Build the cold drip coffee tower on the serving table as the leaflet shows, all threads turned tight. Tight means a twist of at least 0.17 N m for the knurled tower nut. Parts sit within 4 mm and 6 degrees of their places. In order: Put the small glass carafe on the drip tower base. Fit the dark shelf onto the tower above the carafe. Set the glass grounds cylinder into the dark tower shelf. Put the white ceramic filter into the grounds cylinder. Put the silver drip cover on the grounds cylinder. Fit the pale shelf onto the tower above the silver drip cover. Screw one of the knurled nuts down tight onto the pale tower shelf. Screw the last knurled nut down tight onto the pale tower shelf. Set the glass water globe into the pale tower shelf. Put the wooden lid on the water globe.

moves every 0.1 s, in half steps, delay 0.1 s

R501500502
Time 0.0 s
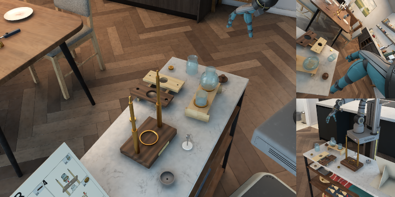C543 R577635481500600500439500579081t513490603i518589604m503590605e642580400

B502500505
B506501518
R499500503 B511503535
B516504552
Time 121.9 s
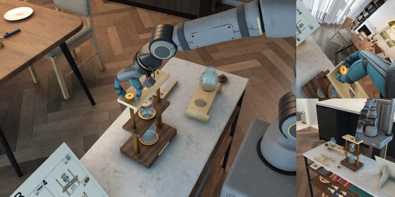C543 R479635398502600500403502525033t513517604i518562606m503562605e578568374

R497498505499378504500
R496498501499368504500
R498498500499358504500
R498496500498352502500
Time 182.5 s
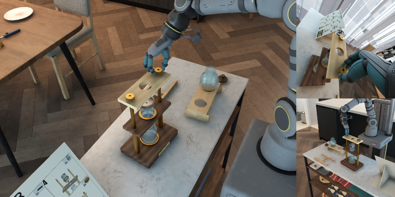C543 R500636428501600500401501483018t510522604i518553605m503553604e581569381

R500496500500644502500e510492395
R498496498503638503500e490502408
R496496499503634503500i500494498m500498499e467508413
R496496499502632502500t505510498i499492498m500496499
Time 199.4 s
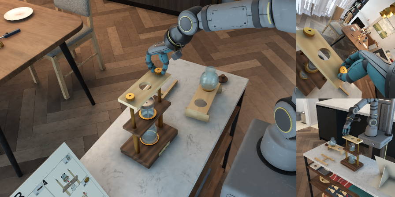C543 R500636427501600500412500548021t511521604i518554605m504555605e583567370

R502502502500416502500t500495500i500506500m500505500
R501500504500446502500t501496500i500507500m500505500
hold
hold
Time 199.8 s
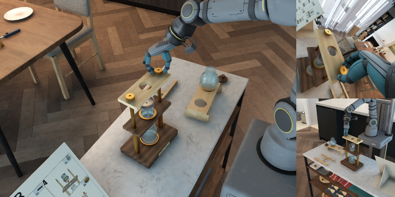C543 R500636427500600500400500509032t512517604i518561605m504560605e582568377

Rt501500500m500501500
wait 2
R501500504
R501500506
hold
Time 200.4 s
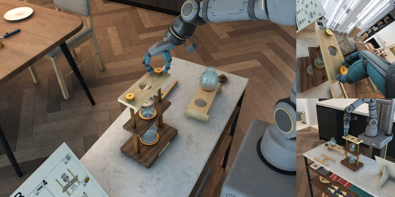C543 R500636428500600500400500508033t512517604i518562605m504561605e582568377

hold
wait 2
Rt500505500i500496500m500496500
hold
Rt500505500i500496500m500496500
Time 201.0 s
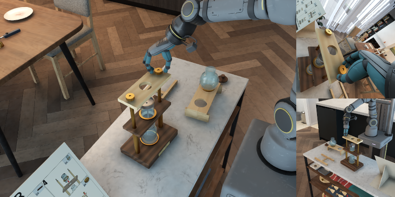C543 R501636428500600500400500508027t512520604i518559605m504559605e582568378

Rt500504500i500496500m500496500
Rt500504500i500496500m500496500
Rt500499500i500496500m500496500
Rm500496500
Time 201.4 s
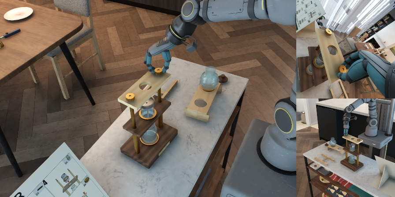C543 R501636428500600500400500508021t512522605i518556605m504555605e582568378

Ri500501500m500496500
Ri500501500m500495500
Rt501509498i500494498m500498499
Rt502517496i499488497m500496498
Rt501513497i499492498m500498498
R500500500500504500500t502513497i499491498m500496498
R500500502500516500500t502515496i500489497m500495498
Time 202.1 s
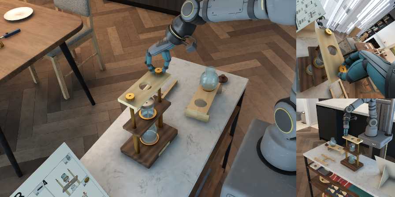C543 R501636428500600500400500508018t512523604i517554605m503552605e582568378

R500500502500528500500t502516495i500488496
R500500502500542500500t503518495i499488496m501493498
R500500500500548500500i499488496
R500500502500548500500t504519494i499487496
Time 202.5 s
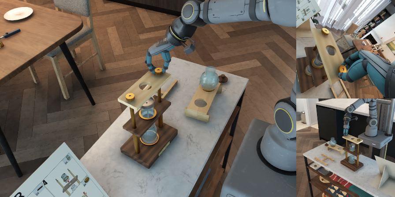C543 R501636428500600500403500523017t510524604i518553605m504552605e583567374

R500500502500546500500t505521493i499486495m500492497
R500500502500544500500t506524491i499484494m500491496
R500500502500544500500t507525491m500490496
R500500502500544500500t508525491i498484494
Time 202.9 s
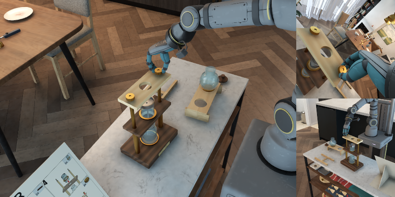C543 R501636428500600500411500546016t509524604i519553605m504552605e583567371

R500500502500540500500
R500500500500532500500
R500500502500524500500t510525490
R500500502500520500500e495502487
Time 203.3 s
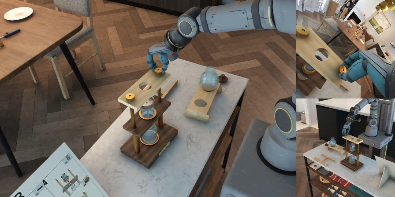C543 R500636428500600500421500561016t508524604i518553605m504552605e583567369

R500500502500518500500
R500500502500498500500
Rt512525490
hold
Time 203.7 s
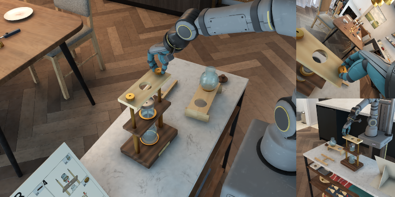C543 R500636428500600500427500568016t508524604i518553605m504553606e582568368

hold
hold
hold
hold
Rt512526490
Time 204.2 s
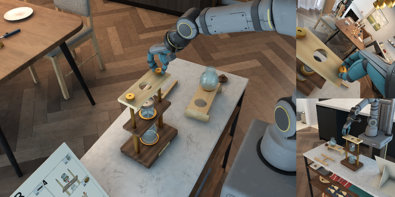C543 R501636428500600500423500564016t510524604i518553605m504552605e583568368

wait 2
Rt511524491i499485494m500492496
R500498500t505511497i499493498m500496498
R500496500t499500500i500501500m500501500
R498494500500502500500t500499500
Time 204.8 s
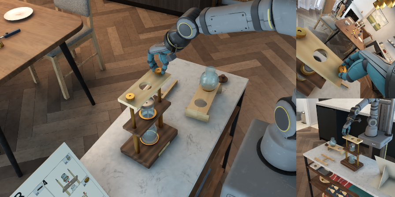C543 R501636428500600500423500564017t510524604i518553605m503552605e583568368

R500482502t500498500i500502500m500502500
R503470505t501498500i500502500m500502500e508498498
R519472520t501497500i500504500m500504500e509498496
R540488540t502492500i500509500m500509500
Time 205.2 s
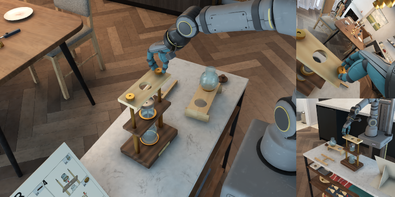C543 R501634428500600500424500565022t509521604i518556606m504555606e583568368

R571514572t502488500i500513500m500514500
R597534595500498500500t502485500i500516500m500517500
R615548612
R622558617500496500500
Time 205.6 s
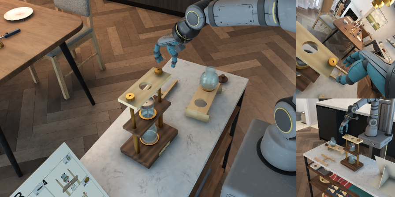C543 R509634436500600500424500565046t511511605i518568606m503568606e584567368

R624568616500496500500
R625578612t501499500
R624588608500496498500
R621594602
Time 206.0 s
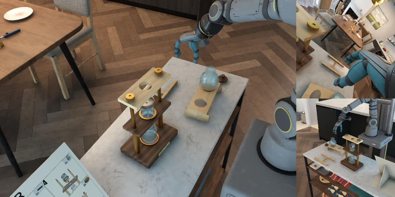C543 R530646456499600499422500563059t512504605i518575606m503575606e585568380

R615596596502496498500
R607592585
R584572566502498500500
R561552546
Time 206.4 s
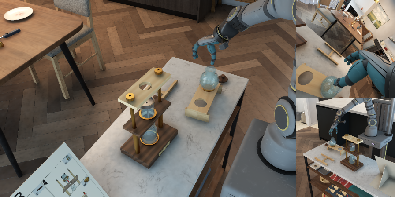C543 R548660471500600499421501562059t513504605i518575606m503575606e586572395

R534530525
hold
hold
R500500502
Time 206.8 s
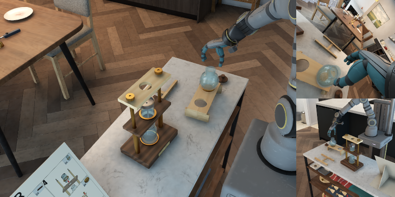C543 R554665475500600500421500562059t513504605i518575606m503575606e587573399

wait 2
R498510498
R493522497500498500500e509506512
R491542496
R491554496
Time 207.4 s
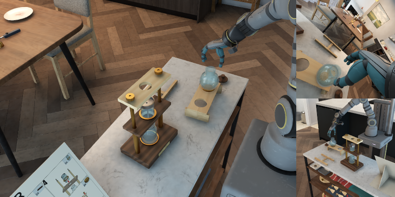C543 R554667475500600500421500561059t513504605i518575606m503575606e587574399

R493556497
R496546499
R498530498
hold
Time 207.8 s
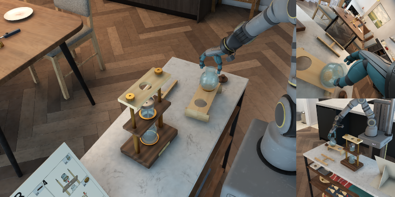C543 R553675475500600500421500561059t513504605i518575606m503575606e589577405

hold
hold
hold
Rt500503500i499498500m500497500
R498502502t500505500i499496500m500495500
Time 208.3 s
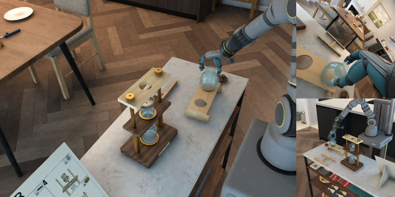C543 R553677474500600500421500561059t513504605i518575606m503575606e589577405

hold
Rt500505500i500496500m500495500
Rt500504500i500496500m500495500
Rt500504500i500496500m500494500
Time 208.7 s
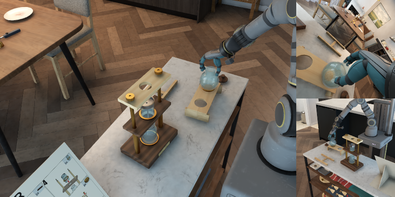C543 R553677475500600500421500561047t513510605i517570606m504568606e589577405

Rt500504500i500496500m500494500
Rt500504500i500495500m500494500
Rt500499500i500495500m500494500
Ri500494500m500494500
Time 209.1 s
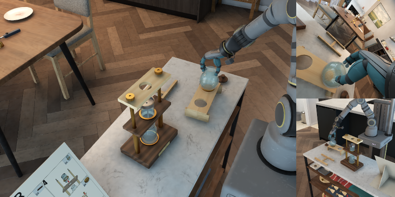C543 R553677475500600500421500561039t513512605i517564606m504562606e589577405

Ri500494500m500499499
Ri500494500
Rt500504500i500497499m500497499
Rt500513499i500494498m500494499
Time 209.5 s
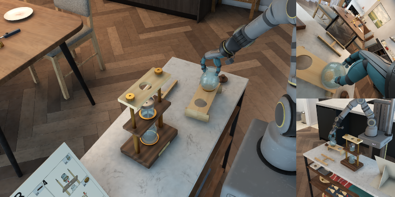C543 R553677475500600500421500561039t513509605i517560606m503560605e589577405

Rt501514498i500493498m500494499
Rt501512499i500494499m500496499
R500490500t501515498i500492499m500495499
R500476500i500491498
R500452500t501515498m500494498
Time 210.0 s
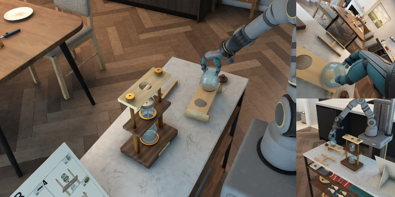C543 R553677475500600500421500561036t513511605i518560605m503559605e589577405

R498428500
R492406492
R479396480t501517497i499490498
R463388463t501520496i499489497m501493498
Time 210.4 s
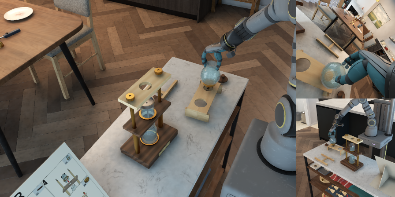C543 R552666474500600500421500561035t513511605i518559605m503558605e587573397

R447386446500504500500t501522496i499488497
R439382436500508500500
R433382429500512500500t501521496
R431382427500514500500m500492497
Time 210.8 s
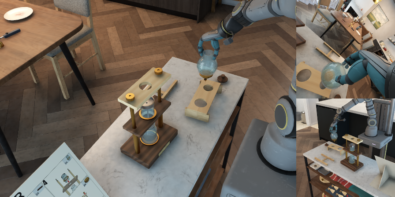C543 R546650468500600500422500562035t513512605i518560605m503559605e586569386

R428384426500516500500
R426386424500518500500
R426388424500520500500
R426390422498520500500
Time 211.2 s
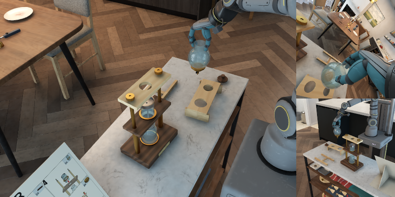C543 R534630454500600501428500569035t513512605i518560605m503559605e586567367

R424390423498522500500
R421392421498522500500e490506453
R419394421500522500500
R415400420500522502500
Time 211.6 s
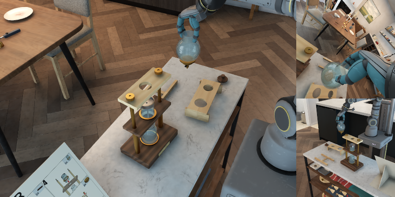C543 R523615444501600500435500576035t513512605i518560605m503559605e586568361

R408408418500522502500
R401428413498520502500
R392456409498518500500
R390492409498514500500
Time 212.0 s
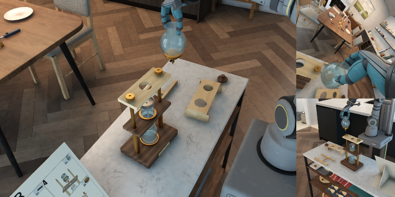C543 R510601431500600501444500583035t513512605i518560605m503559605e583568359

R393524413500512500500
R413540429
R443546453
R468536476
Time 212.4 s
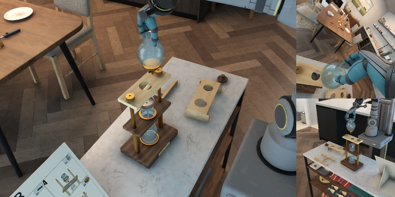C543 R493602417502600500450500587035t513512605i518560605m503559605e581568368

R488524490498500502500
hold
hold
hold
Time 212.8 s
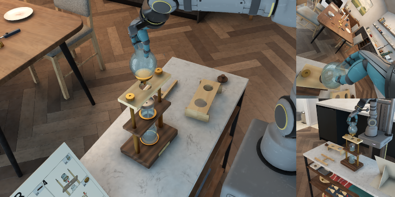C543 R489607414500600500451500587035t513512605i518560605m503559605e580568372

hold
hold
hold
R501500504
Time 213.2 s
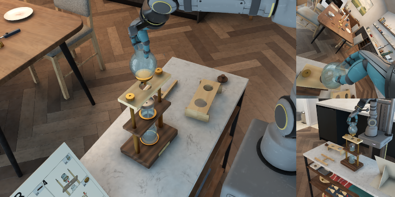C543 R489607414500600500451500587035t513512605i518560605m503559605e580568372

hold
hold
hold
hold
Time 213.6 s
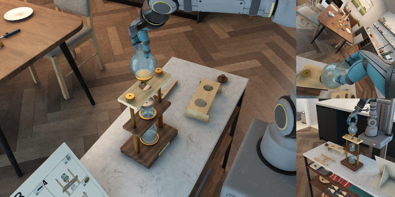C543 R489607414500600500451500587035t513512605i518560605m503559605e580568372

R501500504
R503502505
R503508505502500500500
R503510503
R500514502
R500514502
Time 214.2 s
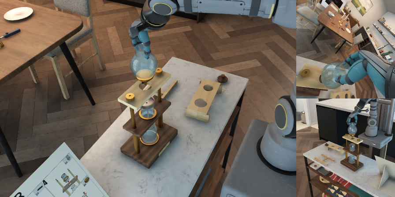C543 R490608414500600501451500587035t513512605i518560605m503559605e580568371

R500514502
R500514502
R500514502
R500514502
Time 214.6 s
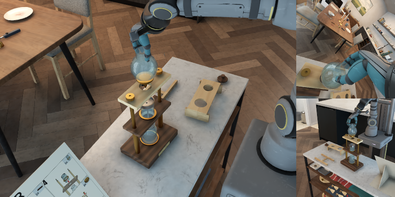C543 R490611414500600501451499587035t513512605i518560605m503559605e580568371

R500514502
R500514502
R500512502
R500510502
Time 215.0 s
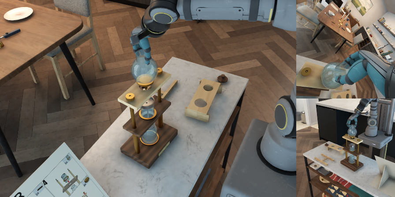C543 R490614414500600501451499587035t513512605i518560605m503559605e580568370

R500506502
R500506502
hold
R500504502
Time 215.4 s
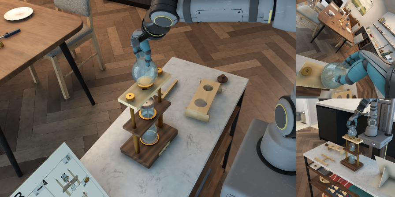C543 R490615415500600501451499587035t513512605i518560605m503559605e580568370

R500504502
R500504502
R500506502
R498506502
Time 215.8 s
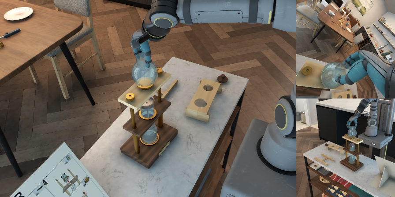C543 R490616415500600501451499587035t513512605i518560605m503559605e580568370

R500508502t500521496i499487497m502492497
R500508500
R500506502
hold
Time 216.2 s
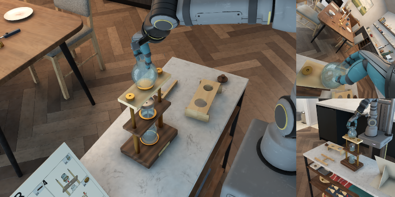C543 R490617414500600501451499587035t513512605i518560606m504559605e580568370

hold
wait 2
Rt501511499i499494499m500496499
Rt501500500i500499500m500499500
R500498500t500499500i500501500m500501500
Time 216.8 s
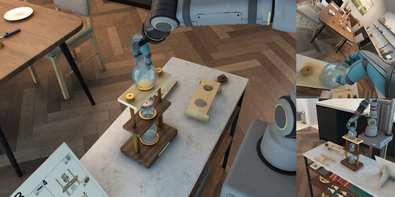C543 R490618415500600501451499587035t512512605i518560606m505559605e580568371

R500494500t500499500i500502500m500502500
R500482500t500499500i500502500m500502500e497500488
R501466504t500498500i500503500m500503500e499500486
R511456512t500493500i500510500m500510500e498502474
